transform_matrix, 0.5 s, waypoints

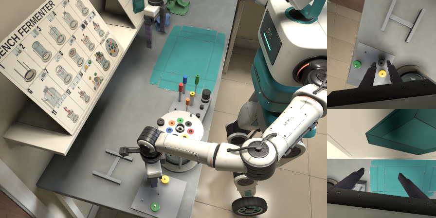R 550 -240 232, 0 0 -100, -39 -92 0, 128. L 543 363 48, -1 1 -100, 20 -98 -1, 40. Base. Camera 501 791 973, 1 -63 -77, -100 -2 0
right matrix: 0.921 -0.390 0.002 0.550 -0.390 -0.921 0.003 -0.240 0.000 -0.003 -1.000 0.232; gripper: 0.128
left matrix: 0.980 0.201 -0.009 0.543 0.201 -0.980 0.009 0.363 -0.007 -0.010 -1.000 0.048; gripper: 0.040
base: 0.000 0.000 0.000

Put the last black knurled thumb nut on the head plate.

left matrix: 0.980 0.201 -0.001 0.544 0.201 -0.980 -0.001 0.363 -0.001 0.000 -1.000 0.027
base: 0.000 0.000 0.001
